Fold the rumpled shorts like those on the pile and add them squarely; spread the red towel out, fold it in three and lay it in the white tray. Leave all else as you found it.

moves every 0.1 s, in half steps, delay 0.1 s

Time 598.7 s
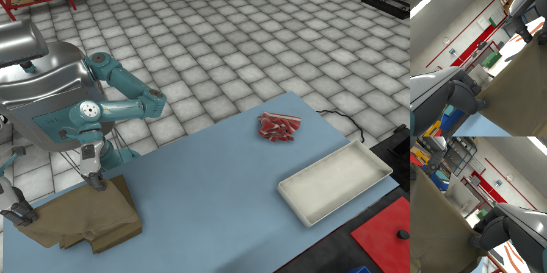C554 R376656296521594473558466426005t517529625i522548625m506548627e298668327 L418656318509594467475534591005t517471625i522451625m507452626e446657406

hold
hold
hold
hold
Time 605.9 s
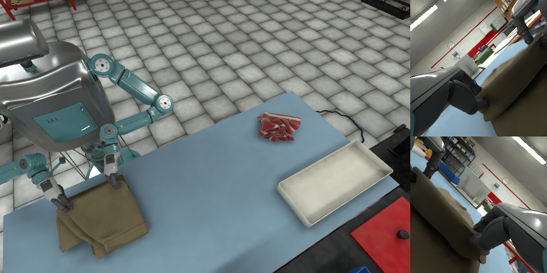C554 R360716324528589464555454430005t517529625i522549625m506549627e263706355 L403716346512589456476546586005t517471625i522451625m507451626e444694439

R486528525 L486528527
R487524523 L488524525
R489520519 L489518519
R491516515 L493514514
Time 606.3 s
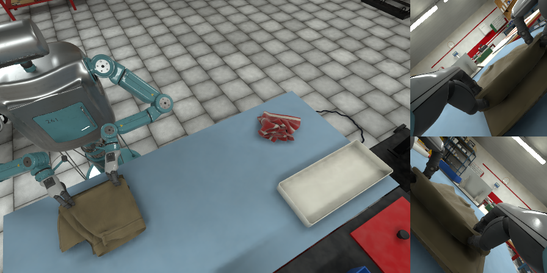C554 R357722330528589464555454430005t517529625i522549625m506549627e258708361 L400722352512589456476546586005t517471625i522450625m507451626e443697444

L496508508
hold
hold
L500502500
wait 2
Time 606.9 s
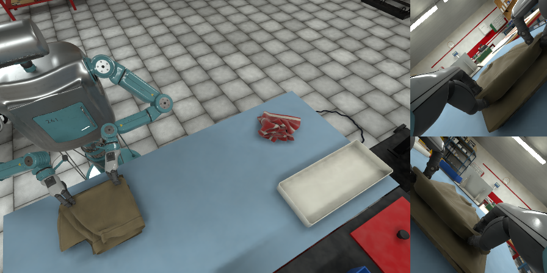C554 R356723331528589464555454430005t517529625i522549625m506549627e258709361 L399723353512589456476546586005t517471625i522450625m507451626e443697445

hold
R498502502 L498502502502502500500
R496504506 L496504504
R494506506500502502500 L494506504502500500500
R492506505502502502500 L494506504504500500500
R492506505 L494506504
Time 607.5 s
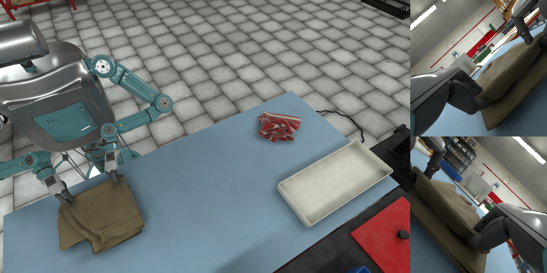C554 R356724332527589464554455429005t517529625i522549625m506549627e257709362 L398724354512590457477545586005t517471625i522450625m507451626e442698444

R492504505 L494504504
L494504504502500500500
R498502500
hold
